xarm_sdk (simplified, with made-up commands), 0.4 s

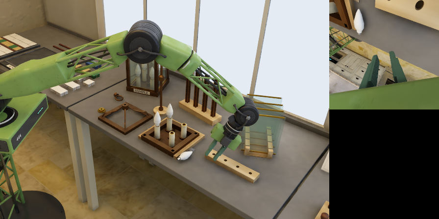R 964 -14 88, -47 -16 -87, 88 -9 -47, 28. Base. Camera 919 -1129 1029, -11 83 -54, 99 14 2
arm.set_servo_cartesian([964.4, -14.0, 88.3, -151.7, 10.6, 89.8])
arm.set_gripper_position(229)
base.move(0.0, 0.0, 0.0)

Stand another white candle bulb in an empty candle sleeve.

arm.set_servo_cartesian([944.7, 0.8, 120.2, -157.4, 4.7, 98.1])
arm.set_gripper_position(556)
base.move(0.1, -0.1, 0.0)
